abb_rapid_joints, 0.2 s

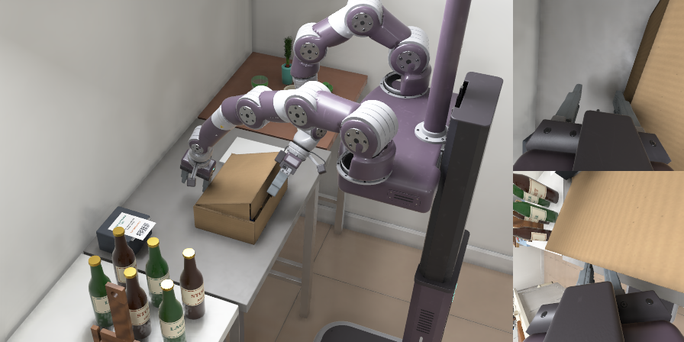R joints -12 53 61 77 -45 -53 44, 364 6 111, 31 65 -70, 27 -76 -59, 22. L joints -13 90 11 40 21 23 -93, 613 27 77, 26 -20 -94, -97 -6 -26, 60. Torso joints 979. Base. Camera -203 1431 1443, 31 -71 -63, -92 -40 0
T_ROB_R: MoveAbsJ [-12.3,53.1,61.5,76.7,-44.6,-53.4,43.6], vmax, fine, tool0;
T_ROB_R: g_MoveTo 22.0;
T_ROB_L: MoveAbsJ [-13.3,90.1,10.9,39.9,20.6,22.6,-92.7], vmax, fine, tool0;
T_ROB_L: g_MoveTo 59.7;
Set_torso [978.5];
Set_base [0.0,0.0,0.0];

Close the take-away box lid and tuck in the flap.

T_ROB_R: MoveAbsJ [-12.5,53.9,61.7,76.1,-44.1,-53.7,43.2], vmax, fine, tool0;
T_ROB_R: g_MoveTo 22.2;
T_ROB_L: MoveAbsJ [-13.3,90.2,10.9,39.8,20.7,22.5,-92.8], vmax, fine, tool0;
T_ROB_L: g_MoveTo 60.5;
Set_base [0.1,0.0,0.0];
